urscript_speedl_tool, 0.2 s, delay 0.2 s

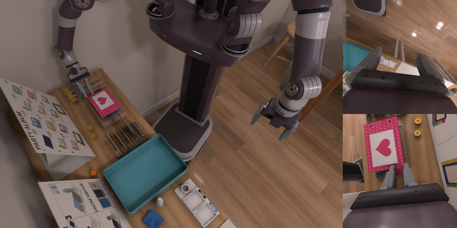R -363 887 691, 38 80 -47, -78 1 -62, 23. L 372 655 382, 0 100 0, 82 0 -57, 94. Base. Camera 1765, 5 83 55, 100 -6 0

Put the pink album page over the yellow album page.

speedl(in_tool([-0.006, 0.000, 0.008, 0.00, 0.00, 0.00]), a=5) # right
rq_move(255) # right
speedl(in_tool([0.000, 0.000, 0.000, 0.00, 0.00, 0.00]), a=5) # left
rq_move(0) # left
set_base([0.000, 0.000, 0.00])
